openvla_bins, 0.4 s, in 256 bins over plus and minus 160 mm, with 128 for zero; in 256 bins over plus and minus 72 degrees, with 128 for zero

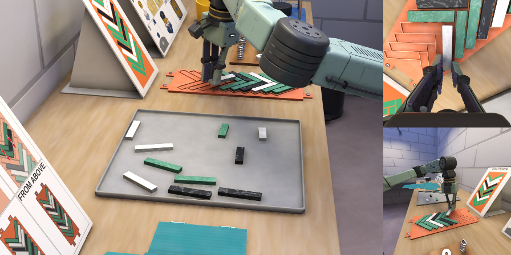R 51 -123 1416, -11 84 52, 59 48 -65, 14. Base. Camera 586, 1 -89 -46

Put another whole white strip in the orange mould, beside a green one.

129 135 132 128 129 128 1 128 128 128
